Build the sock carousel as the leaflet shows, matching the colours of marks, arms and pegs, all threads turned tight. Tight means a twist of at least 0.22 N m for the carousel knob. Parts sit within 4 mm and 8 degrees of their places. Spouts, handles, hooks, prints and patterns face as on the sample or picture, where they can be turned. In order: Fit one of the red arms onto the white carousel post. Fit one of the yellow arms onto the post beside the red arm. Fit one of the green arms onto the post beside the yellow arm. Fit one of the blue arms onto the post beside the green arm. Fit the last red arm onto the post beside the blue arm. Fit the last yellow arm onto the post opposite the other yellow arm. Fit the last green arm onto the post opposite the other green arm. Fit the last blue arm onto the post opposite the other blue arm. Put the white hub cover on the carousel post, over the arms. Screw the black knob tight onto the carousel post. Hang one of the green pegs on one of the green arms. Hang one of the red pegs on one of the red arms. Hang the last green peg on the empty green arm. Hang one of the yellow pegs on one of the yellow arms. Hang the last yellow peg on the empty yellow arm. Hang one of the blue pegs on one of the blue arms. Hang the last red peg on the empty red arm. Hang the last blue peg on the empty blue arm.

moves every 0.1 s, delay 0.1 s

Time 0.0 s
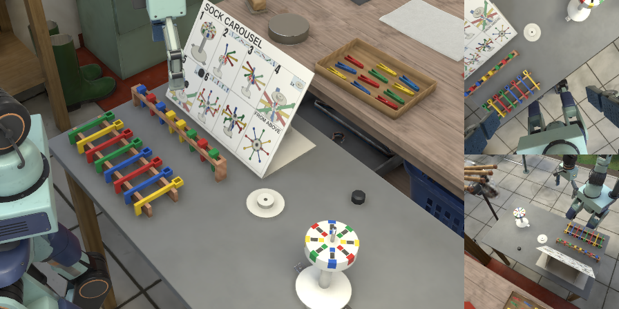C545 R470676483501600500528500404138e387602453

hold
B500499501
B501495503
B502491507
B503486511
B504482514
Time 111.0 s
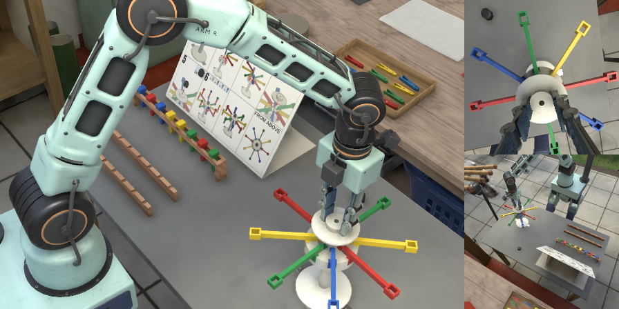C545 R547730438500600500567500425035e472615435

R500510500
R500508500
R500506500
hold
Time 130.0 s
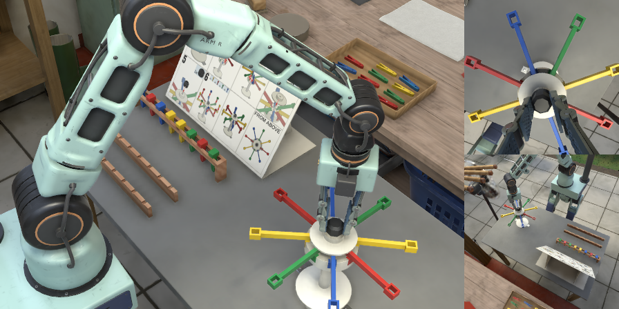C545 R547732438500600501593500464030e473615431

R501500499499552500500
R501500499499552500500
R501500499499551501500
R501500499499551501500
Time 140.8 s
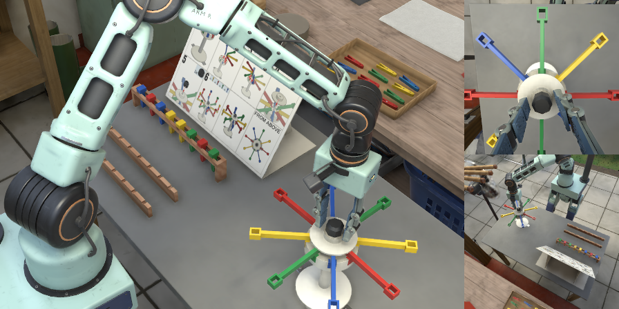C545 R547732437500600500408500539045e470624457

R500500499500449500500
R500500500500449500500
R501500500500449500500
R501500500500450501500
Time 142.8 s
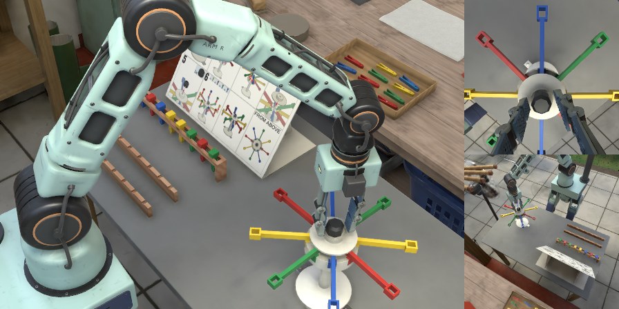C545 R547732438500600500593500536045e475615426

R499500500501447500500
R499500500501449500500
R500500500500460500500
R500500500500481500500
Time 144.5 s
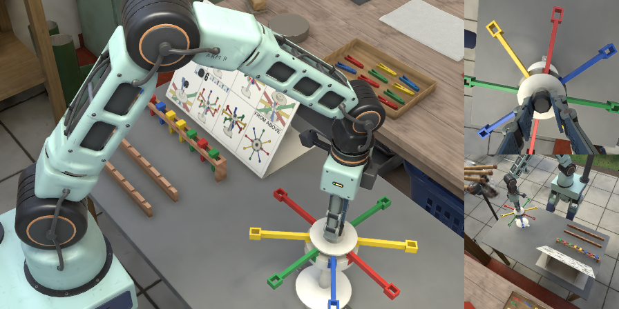C545 R547732438500600500548500588030e475615421

R500500500500547500500
R501500500500551500500
R501500500499552500500e498501515
R501500500499551500500
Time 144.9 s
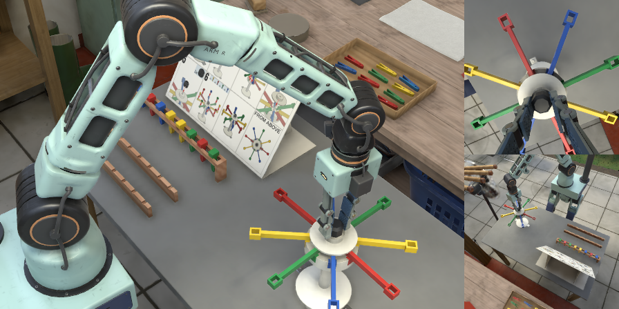C545 R547732438500600501595500532030e474615426

R501500500499552500500
R501500500499552500500
R501500499499550500500
R501500499499551500500
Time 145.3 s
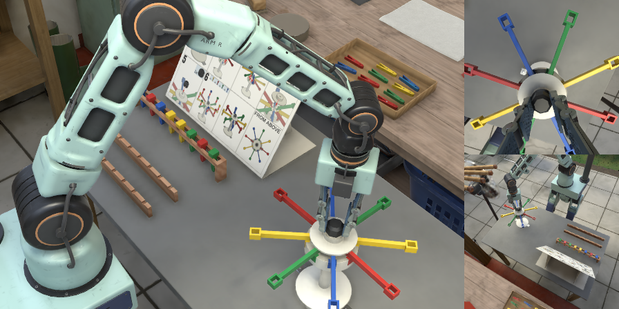C545 R547732438501600501589500455030e473615431

R501500499499552501500
R501500499499551501500
R501500499499551501500
R501500498499551501500e499505517
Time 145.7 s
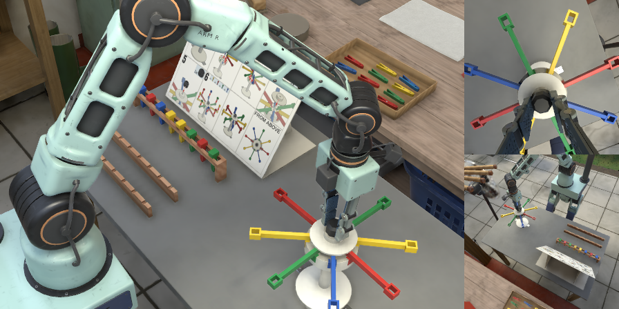C545 R547733438501600501532500405030e472616436

R501500498499552501500
R501500498499552501500
R500500498499552501500
R500500498499551501500
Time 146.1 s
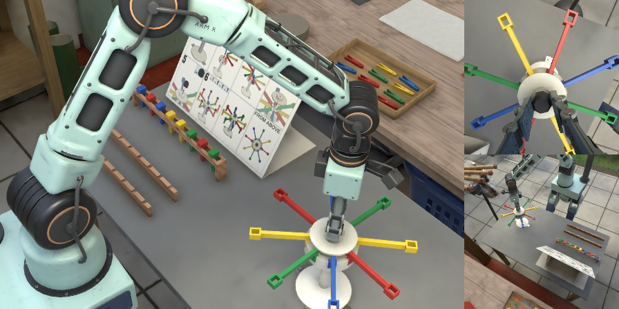C545 R547733438501600500455501411030e471618442

R500500498499552501500
R500500498500552501500
R500500498500551501500e500509519
R499499499500551501500
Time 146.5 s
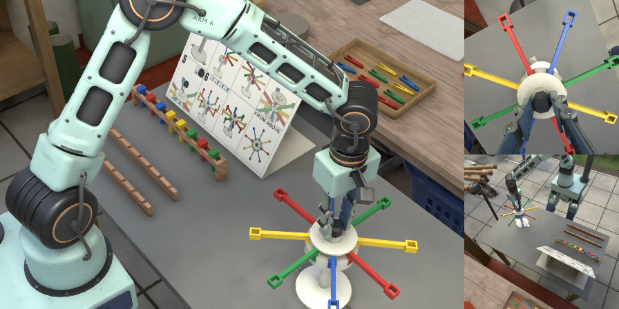C545 R547733438501600500405501468030e470620450

R499499499500552501500
R499499499500551501500
R499499499500539501500
R499499499500520501500
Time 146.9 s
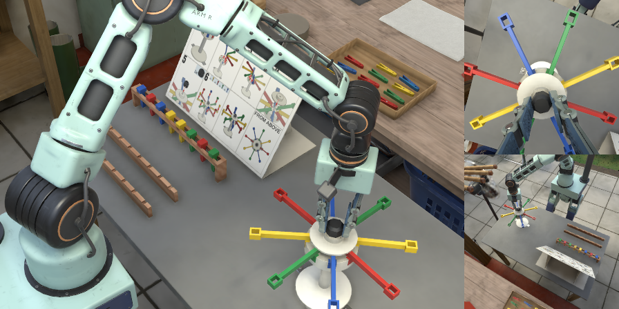C545 R547733438501600500408501539030e470624457

hold
hold
R499499499500500501514
hold
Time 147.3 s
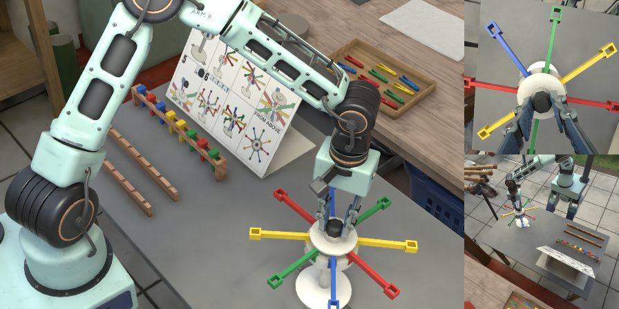C545 R547733437501600500410501543032e470625457

hold
hold
R501501500500496500500
R500500500500478500500
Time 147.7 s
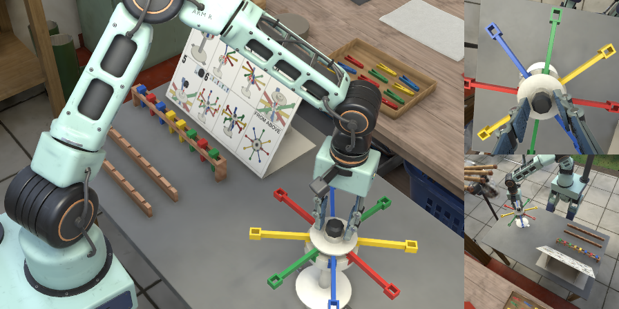C545 R547733437500600500409500541044e470625457

R500500500500458500500
R500500500500449500500
R501500499501449500500
R501500500501448501500e503494485
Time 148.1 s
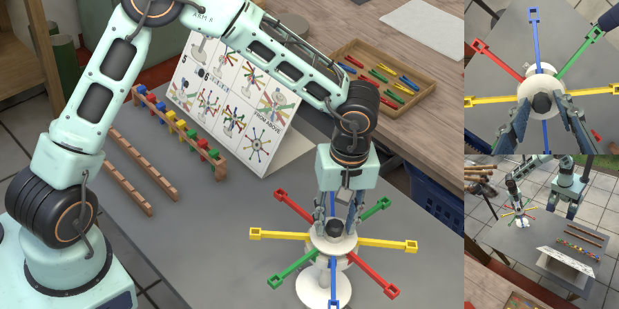C545 R547733437500600500404500473044e471620449

R501500500500448500500
R500500501500448500500
R500500500500449500500
R501500500500448500500
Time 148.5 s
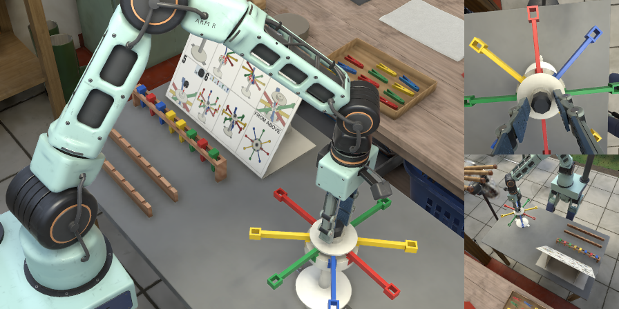C545 R547733437501600500451500413044e472618443

R500500500500448501500
R500500500501448501500
R500500501501448500500
R500500501501449500500
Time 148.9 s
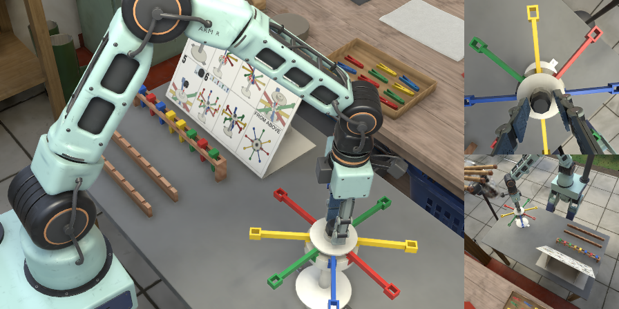C545 R547733437500600500527500404044e473616436

R500500501500448500500
R500500500500448500500e502499491
R500500501500448500500
R500500501501448500500
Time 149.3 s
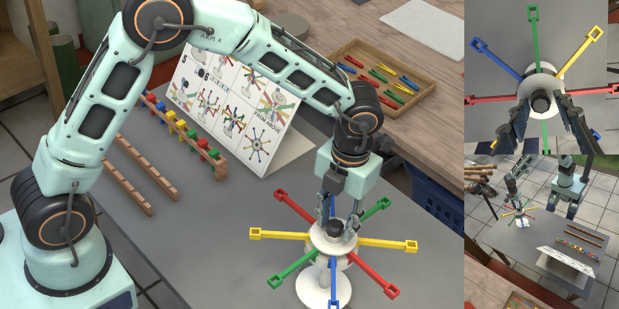C545 R547733438500600500587500451044e473615432

R500500500501448501500
R499500500500449500500
R499500501500449500500
R499500500500448500500
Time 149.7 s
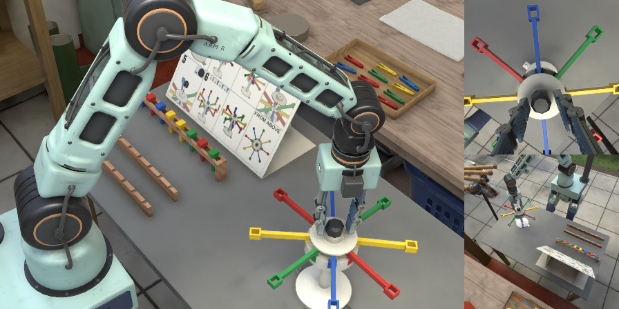C545 R547733438500600500596500528044e475615426

R500501499501449500500
R499500500501449500500
R499500500500453500500
R500500500500471500500
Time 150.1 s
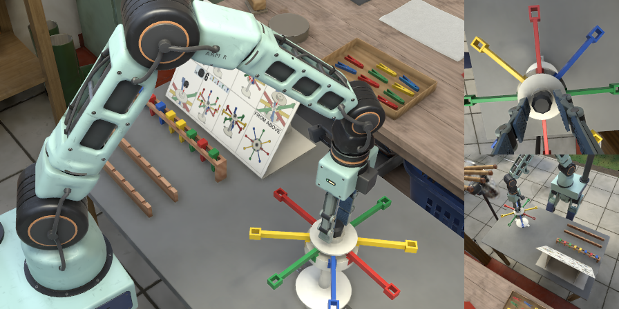C545 R547733438500600500550500586044e475615421

R500500500500490501500
hold
R500500500500500500500
hold
R500500500500500500460
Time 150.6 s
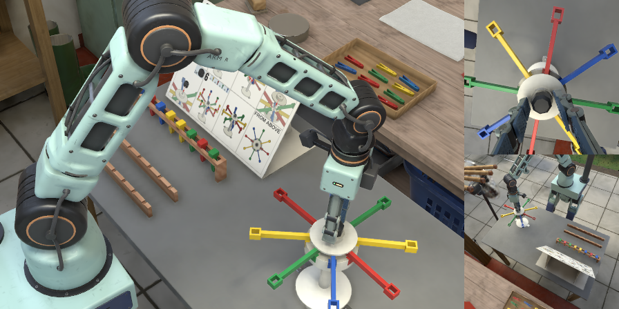C545 R547733438500600500542500591044e476615421

R500500500500501500460
R500500500500501500460
R500500500500500500467
hold
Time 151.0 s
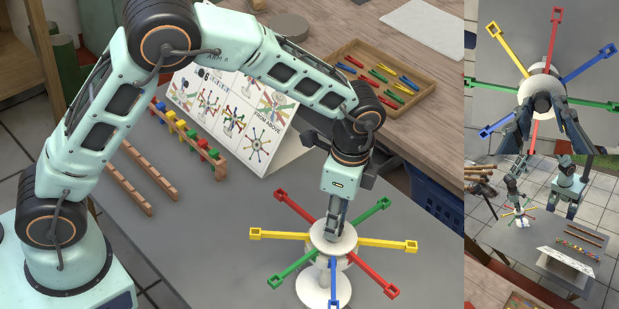C545 R547733438500600500542500591031e476615421

hold
R500500500500504500500
R500500500500522500500
R500500500500541500500e497500512
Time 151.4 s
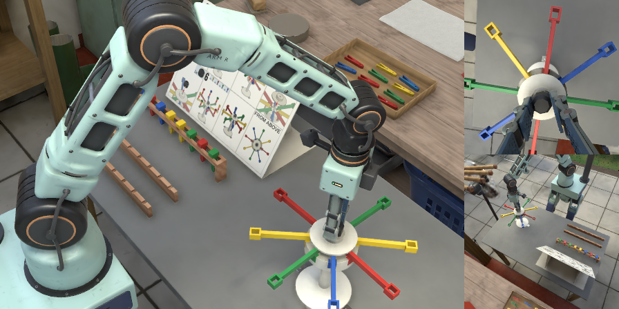C545 R547733438500600500554500584030e476615421

R501500500500550500500
R501500500499550500500
R501500500499552500500
R501500500499553500500
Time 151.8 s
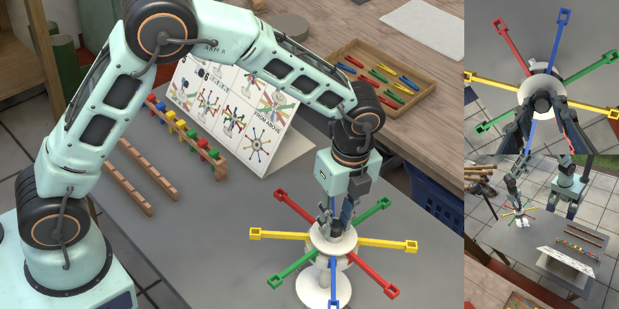C545 R547733438500600501598500522030e475615427

R501500499499551500500
R501500499499551500500
R501500499498552500500
R501500499498551500500
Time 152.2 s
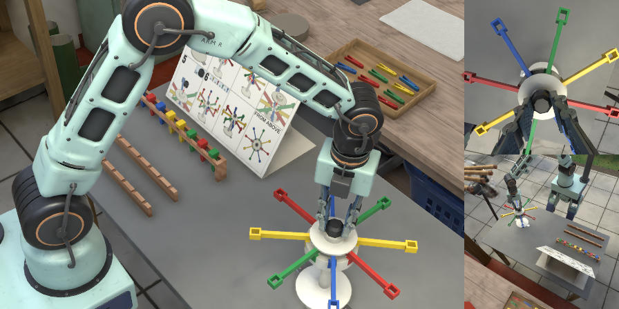C545 R547733438500600501584500446030e473615431

R501500499499551500500
R501500498499552501500
R501500498499551501500e499504518
R500500498499551501500
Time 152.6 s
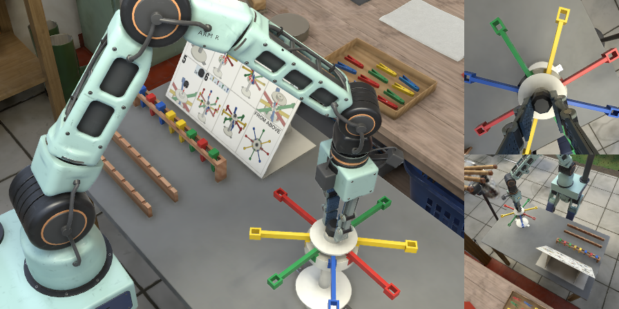C545 R547733438501600501522501402030e472616437

R500500498499551501500
R500500498499552501500
R500500498499552501500
R500500498499552501500
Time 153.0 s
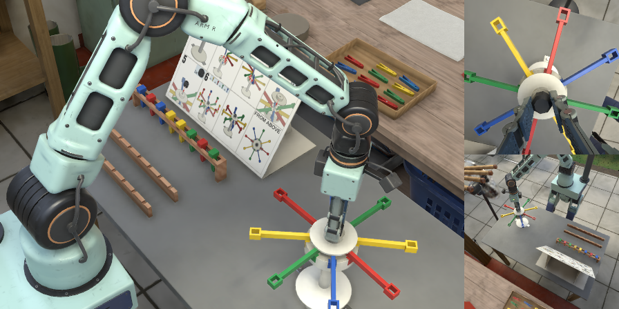C545 R547733438501600501446501416030e471618443

R500500499499551502500
R499500499499552502500
R499499499500552501500
R499499499500551501500e500511520
